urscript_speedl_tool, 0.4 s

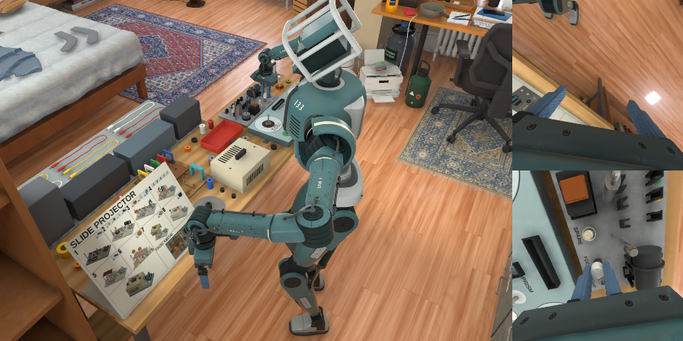R 38 1146 1859, 0 100 -1, -85 0 52, 21. L -150 1050 750, 0 100 0, -4 0 -100, 110. Base. Camera 1201, -1 67 75, 100 1 0

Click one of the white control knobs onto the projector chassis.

speedl(in_tool([0.001, 0.001, 0.023, 0.00, 0.00, 0.00]), a=5) # right
rq_move(255) # right
speedl(in_tool([0.000, 0.000, 0.000, 0.00, 0.00, 0.00]), a=5) # left
rq_move(0) # left
set_base([0.000, 0.000, 0.000])
